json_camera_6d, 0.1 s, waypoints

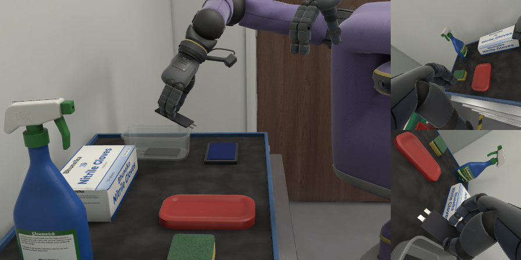R -50 -47 1025, -30 83 47, -42 32 -85, 22, tips 17 21 105, 26 59 106, 7 59 106. L 218 -156 828, 5 94 34, 78 -25 57, 83, tips 17 11 104, 26 -92 107, 7 -92 107. Camera 1391, -5 -94 -34
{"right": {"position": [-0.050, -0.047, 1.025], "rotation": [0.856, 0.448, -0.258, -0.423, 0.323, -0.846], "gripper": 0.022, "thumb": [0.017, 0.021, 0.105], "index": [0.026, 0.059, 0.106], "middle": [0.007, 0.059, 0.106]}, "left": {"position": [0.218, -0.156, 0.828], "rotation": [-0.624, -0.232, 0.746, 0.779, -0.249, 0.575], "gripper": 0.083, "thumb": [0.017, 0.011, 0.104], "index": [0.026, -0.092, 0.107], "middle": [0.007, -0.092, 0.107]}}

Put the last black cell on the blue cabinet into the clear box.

{"right": {"position": [-0.067, -0.055, 1.052], "rotation": [0.859, 0.494, -0.135, -0.329, 0.332, -0.884], "gripper": 0.008, "thumb": [0.018, 0.030, 0.103], "index": [0.026, 0.053, 0.104], "middle": [0.007, 0.057, 0.106]}, "left": {"position": [0.217, -0.156, 0.828], "rotation": [-0.624, -0.232, 0.746, 0.779, -0.248, 0.575], "gripper": 0.083, "thumb": [0.017, 0.011, 0.104], "index": [0.026, -0.092, 0.107], "middle": [0.007, -0.092, 0.107]}}
